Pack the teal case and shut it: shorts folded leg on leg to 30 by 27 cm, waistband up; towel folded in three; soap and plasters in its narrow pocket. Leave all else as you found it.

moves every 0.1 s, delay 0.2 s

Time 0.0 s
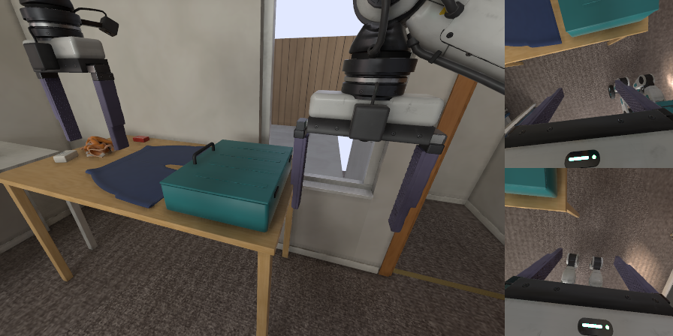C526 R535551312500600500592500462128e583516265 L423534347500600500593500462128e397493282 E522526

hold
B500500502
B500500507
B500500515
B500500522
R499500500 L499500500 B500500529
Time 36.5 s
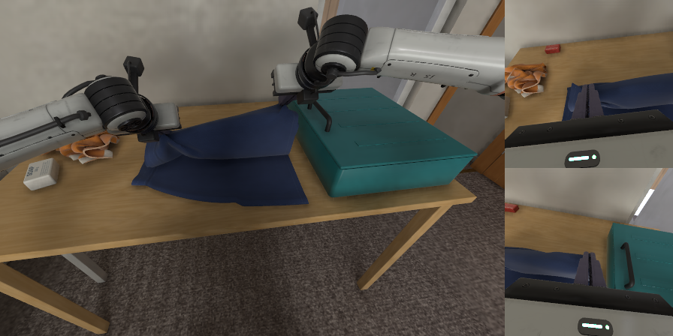C541 R522557384486562577598501517004e600520302 L440573373484562577598499521003e396539271 E486541

R501513477503501500500 L500511493502503501500
R500517474502501500500 L500512492503504501500
R500520473502501500500 L499513491503505501500
R500521473503501500500 L499514491503505500500
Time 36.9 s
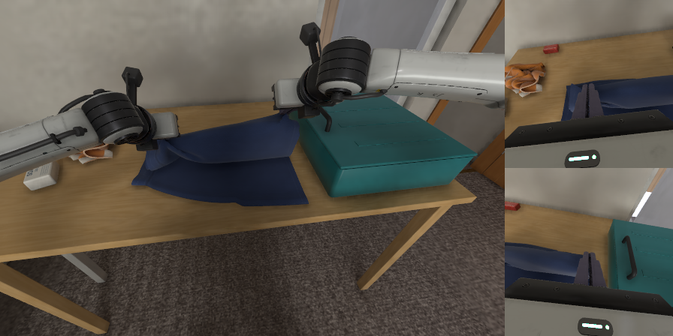C541 R522562377486559579599501517004e602521301 L440577371486559579598499518003e393541269 E486541

R500521474503500500500 L500514492503504500500
R500523476502500500500 L500513493503504501500
R500524477502501501500 L499513493502505501500
R499525478502501500500 L499513493502505500500
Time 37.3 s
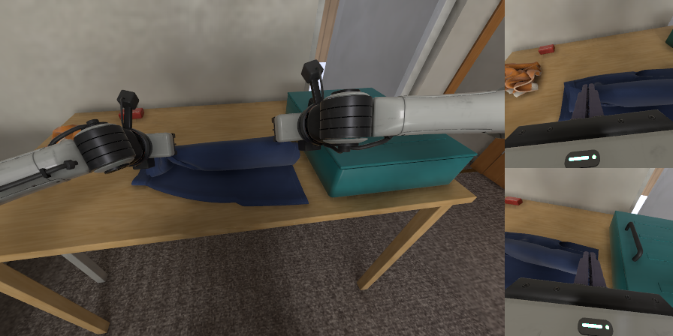C541 R522571365486555582599501516003e605526300 L440583367491555583599499511003e388546264 E486541

R499525479502501500500 L499514493502505500500
R499527479502501500500 L499514493502506500500e490505487
R499529480502501500500 L499514494502506500500e491504488
R499528482502501500500e490511508 L498512495502505500500
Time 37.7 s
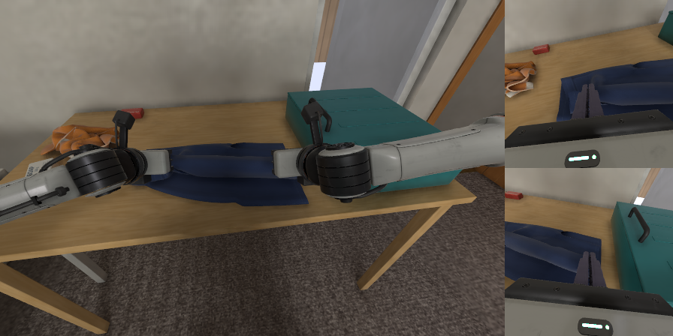C541 R521582355487553584599501515003e604532301 L439589364498553585600499503003e384550259 E486541

R500522487e487497508 L498510496502504500500
R500515491e484482508 L499506497
Re488482505 L499504498500501500500
R501502500
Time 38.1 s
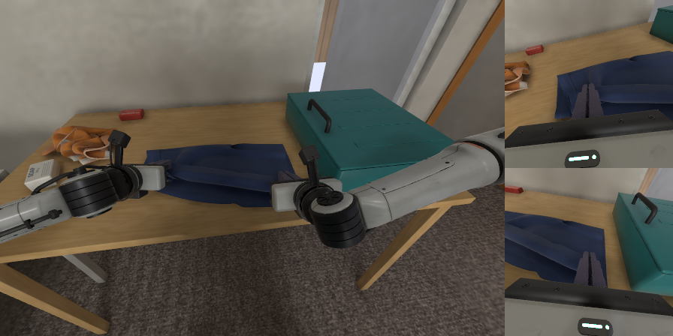C541 R521594348487550586599501514004e599537305 L439595362504550587600499496003e381552254 E486541

hold
hold
hold
hold
hold
